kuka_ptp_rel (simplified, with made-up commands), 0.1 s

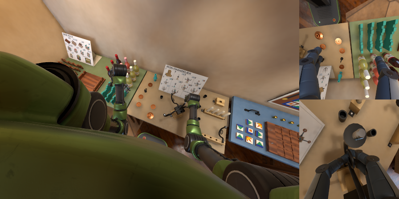R joints -8 11 70 1 -53 143, 567 -205 911, -4 -38 -93, -78 -57 26, 0, tips 0 -7 144, 12 4 146, -12 4 146. L joints 21 -2 126 -31 -99 -135, 404 401 1143, -1 -4 -100, 21 98 -4, 126, tips 0 75 145, 12 -74 147, -12 -74 147. Torso joints 844. Base. Camera 90 24 1828, 39 16 -91, 38 -92 0

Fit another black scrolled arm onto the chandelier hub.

R: PTP_REL {A1 0.06, A2 -0.02, A3 0.02, A4 0.15, A5 0.02, A6 -0.11}
